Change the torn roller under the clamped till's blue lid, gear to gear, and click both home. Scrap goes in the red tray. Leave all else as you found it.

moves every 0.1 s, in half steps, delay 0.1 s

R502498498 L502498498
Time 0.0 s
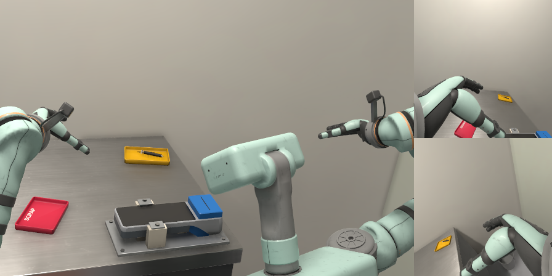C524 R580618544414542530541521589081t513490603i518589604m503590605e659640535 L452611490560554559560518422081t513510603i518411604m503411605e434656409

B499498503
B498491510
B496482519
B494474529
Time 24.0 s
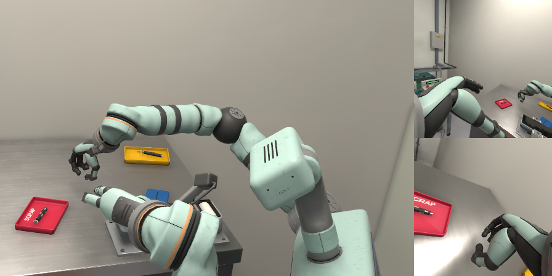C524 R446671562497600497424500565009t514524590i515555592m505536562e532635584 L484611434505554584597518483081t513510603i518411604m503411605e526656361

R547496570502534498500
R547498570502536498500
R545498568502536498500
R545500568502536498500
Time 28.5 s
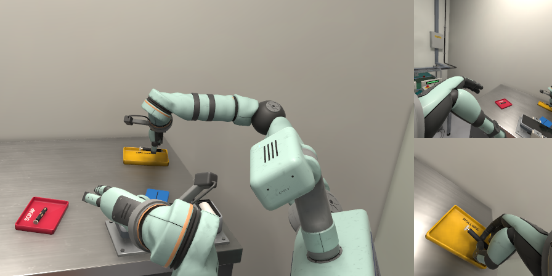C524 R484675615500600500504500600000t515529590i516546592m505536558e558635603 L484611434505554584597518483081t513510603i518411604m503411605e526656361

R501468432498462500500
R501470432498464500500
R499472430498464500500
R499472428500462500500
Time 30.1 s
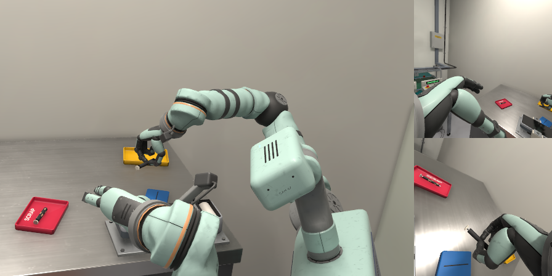C524 R483658562500600499421500561000t515529590i515546592m505536558e557627598 L484611434505554584597518483081t513510603i518411604m503411605e526656361

R502498502500500500500
hold
B496494503
B489484508
B481472514
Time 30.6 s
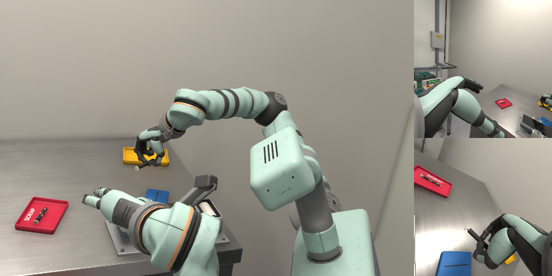C524 R483658562501600500420501560000t515529590i515546592m505536558e557627599 L485612433505554584597518484081t513510603i518411604m503411605e527656362

B475463519
B470456522
R504498502 B467452524
B467450525
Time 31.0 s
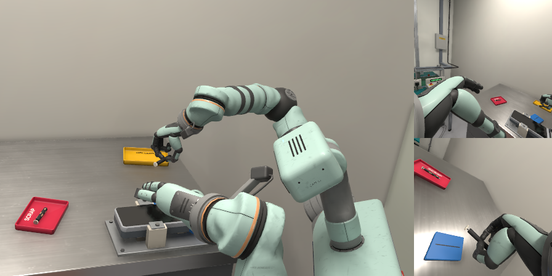C524 R494658570500600499417500555000t515529590i515546592m505536558e564627609 L504611442499554584598518489081t513510603i518411604m503411605e547655371

B468452524
B471457522
B476465518
B482474513
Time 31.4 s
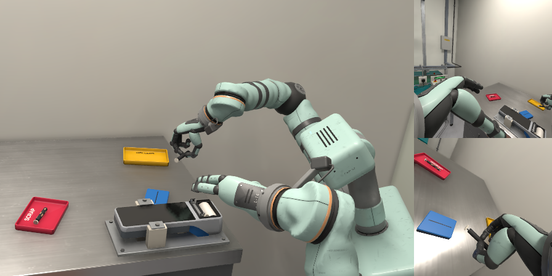C524 R505658579500600499413500549000t515529590i515546592m505536558e572627623 L524611453493554584598518496081t513510603i518411604m503411605e572656384

B490485508
hold
hold
hold
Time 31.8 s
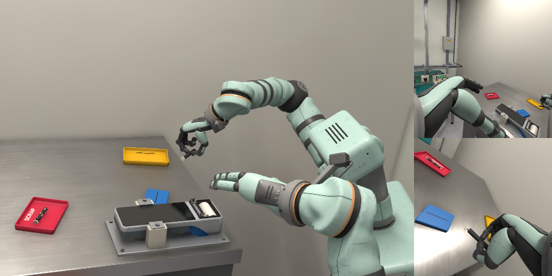C524 R507658581500600499412501547000t515529590i515546592m505536558e574627628 L529611455491554584598518498081t513510603i518411604m503411605e581656390

hold
hold
hold
hold
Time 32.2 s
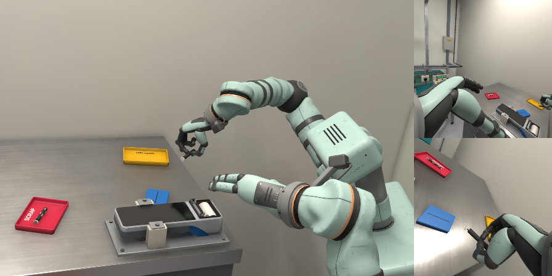C524 R507658581500600499412500547000t515529590i515546592m505536558e574627628 L529611455491554584598518498081t513510603i518411604m503411605e581656390

hold
hold
hold
R506496492500496500500
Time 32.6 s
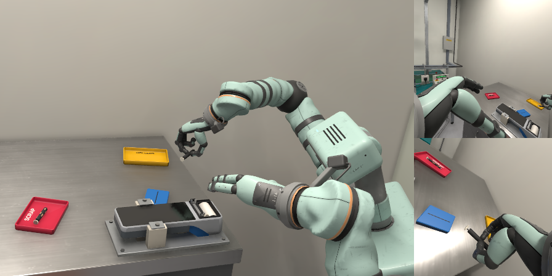C524 R507658581500600499412500547000t515529590i515546592m505536558e574627628 L528611455491554584598518498081t513510603i518411604m503411605e581656390

R505498480500490500500
R507498464500482500500
R508498452500474500500
R510498442498468500500
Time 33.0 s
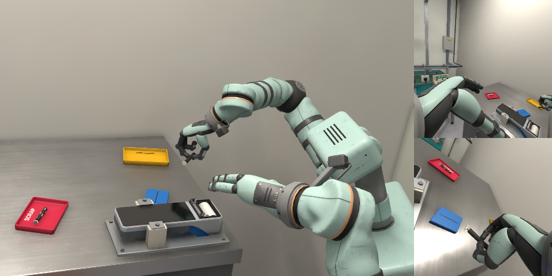C524 R508658575500600500407500538000t515529590i515546592m505536558e573627627 L529611455491554584598518498081t513510603i518411604m503411605e581656390

R511498435498466500500
R511500433498466502500
R509502434498466502500
R509502436500466500500
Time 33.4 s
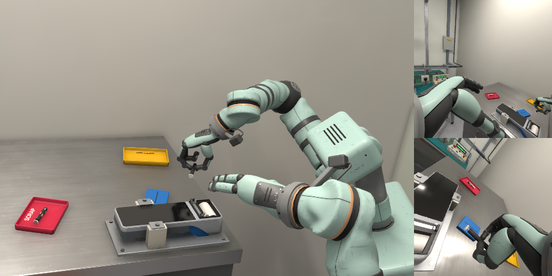C524 R510659560500600499401500513000t515529590i515546592m505536558e569627624 L529611455491554584598518498081t513510603i518411604m503411605e581656390

R511504435500466500500i501497498
R511506435498466500500
R511510437498466500500
R510516446498470500500
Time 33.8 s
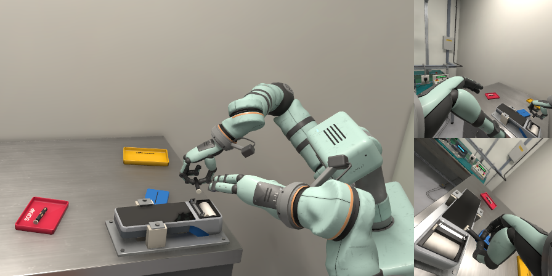C524 R512661545500600500401500486000t515529590i516546591m505536558e564627619 L529611455491554584598518498081t513510603i518411604m503411605e581656390

R508518454498474500500
R505514470498482500500
R503510486498490500500
R504506496500494500500
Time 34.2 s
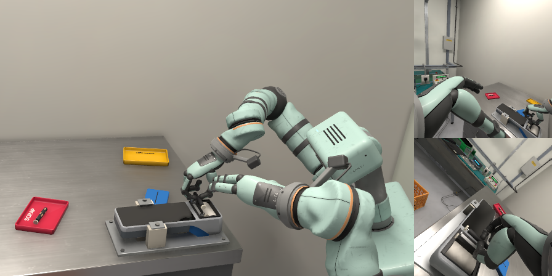C524 R513665536500600499405500470000t515529590i516546591m505536558e559629615 L528611454491554584598518498081t513510603i518411604m503411605e581656390

R504504502500498500500
hold
hold
hold
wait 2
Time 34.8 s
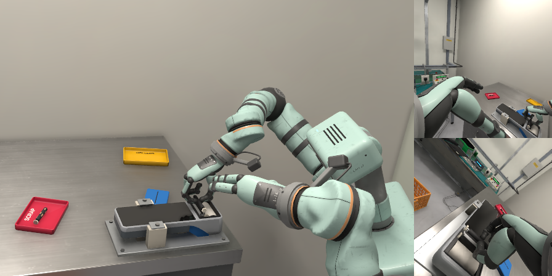C524 R513666536500600499405500468000t515529590i516546591m505536558e558630615 L529611455491554584598518498081t513510603i518411604m503411605e581656390

hold
R502496504
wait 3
R502500500
R502504500498500500500
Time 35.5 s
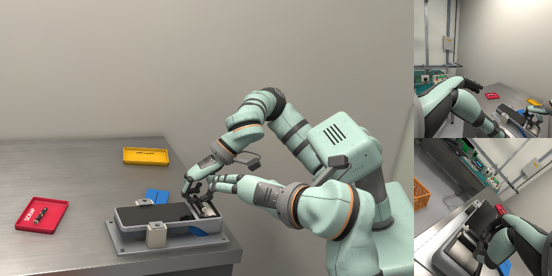C524 R513666536500600499405500468000t515529590i516546591m505536558e558630615 L529611455491554584598518498081t513510603i518411604m503411605e581656390

R500506502
R500504504498500500500
R502504502
R504504502
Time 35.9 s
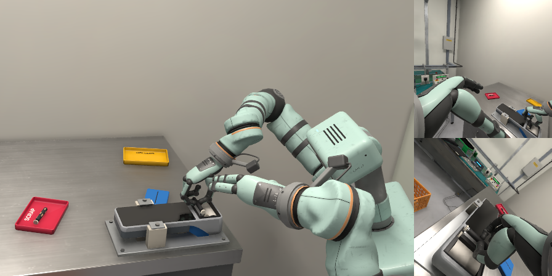C524 R513667536500600498405500468000t515529590i516546591m505536558e558631616 L528611455491554584598518498081t513510603i518411604m503411605e581656390

hold
R502498502
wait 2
R502500502
R502502502
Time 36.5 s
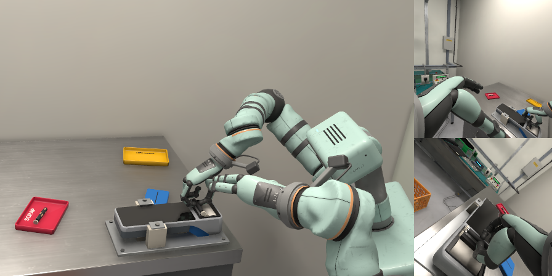C524 R513668536500600498405500468000t515529590i516546591m505536558e558631616 L529611455491554584598518498081t513510603i518411604m503411605e581656390

R502504502
hold
R502500502
hold
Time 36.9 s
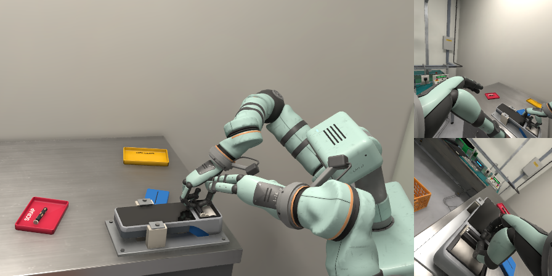C524 R513669536500600498405500468000t515529590i516546591m505536558e558632616 L529611455491554584598518498081t513510603i518411604m503411605e581656390

hold
R502496502t500502500i500498500
Rt500501500i500499500
R502496502t500499500i500501500
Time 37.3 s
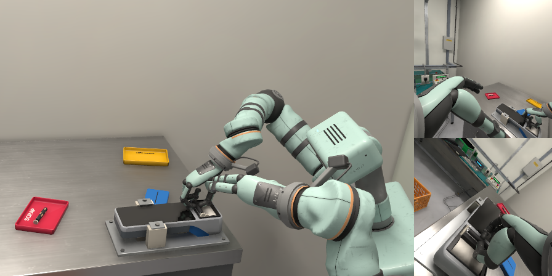C524 R513669536501600498405500468000t515529590i516546591m505536558e558632616 L529611455491554584598518498081t513510603i518411604m503411605e581656390

R502494502i500501499
R502490502t500498499i500502499
R502486502t500497500i500503500
R504484502t500496500i499506500m500500501
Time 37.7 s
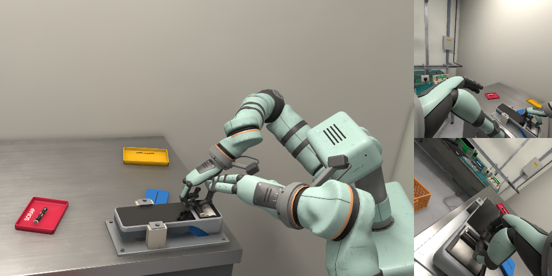C524 R513669536500600498405500468002t515528590i516547591m505536558e558632616 L529611455491554584598518498081t513510603i518411604m503411605e581656390

R504484502t500498500m500500503
R502488502i499504500m500500504
hold
hold
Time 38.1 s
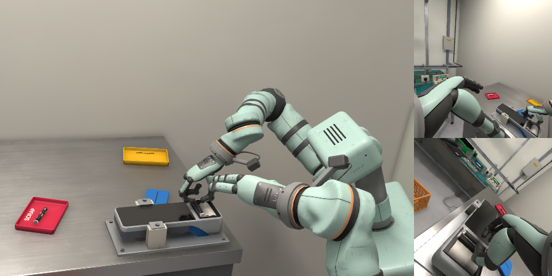C524 R513666536500600498405500468007t515525590i515553591m505536560e558631616 L529611455491554584598518498081t513510603i518411604m503411605e581656390

Rm500500501
Rt500502500i500498500
Rt500504500i500495500
hold
Ri501495500
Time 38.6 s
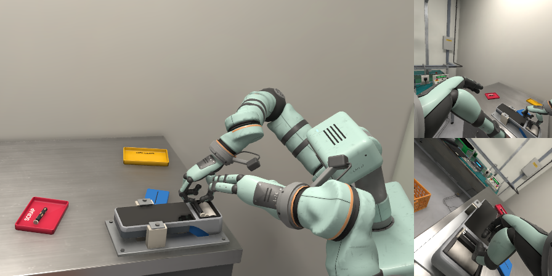C524 R513666536500600498405500468004t515527590i515551592m505536562e558631616 L529611455491554584598518498081t513510603i518411604m503411605e581656390

Rt500502500i501495500
Ri501495500
Rt500502500i500495500
Rt500503501i500496500
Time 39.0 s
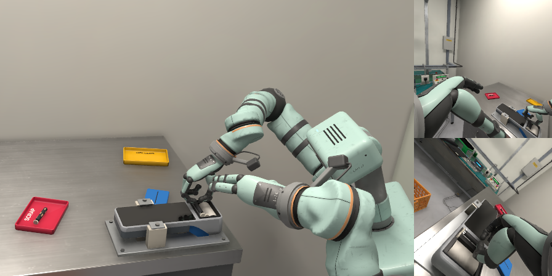C524 R513666536500600498405500468000t515530590i516545592m505536562e558631616 L529611455491554584598518498081t513510603i518411604m503411605e581656390

Rt500504501
Rt500504500
Rt500505500
R504502498502498500500t500502499i500498499
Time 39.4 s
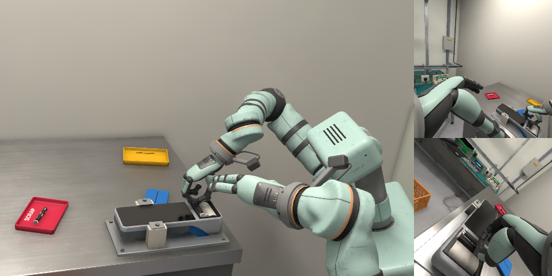C524 R513666536500600498405500468000t515533591i516543592m506536562e558631616 L529611455491554584598518498081t513510603i518411604m503411605e581656390

R506506496502494500500t500503498i501496498m500500498
R506508496502494502500i501497498m500500497
R506508496502496502500
R506512498t501505497i501495497m500500498
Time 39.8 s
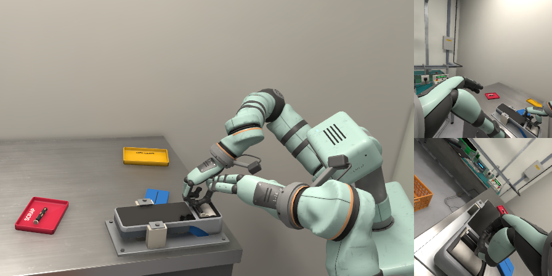C524 R514668535500600500406500465000t514534590i517542591m506536560e558631615 L529611455491554584598518498081t513510603i518411604m503411605e581656390

R504516502t502512493i502489492m500500498
R502520502t503518488i503483487m500500497
R502522502t504518489i503483488
R502522502m500500497
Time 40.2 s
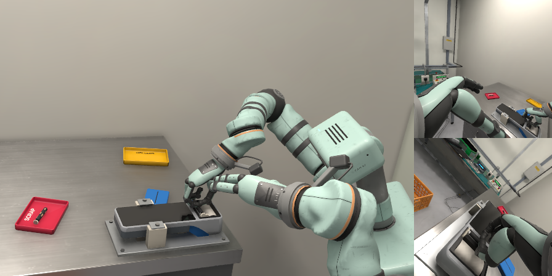C524 R514668535499600499407499465000t514534588i517542589m506536557e557631615 L529611455491554584598518498081t513510603i518411604m503411605e581656390

hold
Rm500500498
Rm500501498
R500518502t504518490i503483489
R500498504t503509503i501492503m500500501
R496476508498502498500t500483516i496521517m500500505
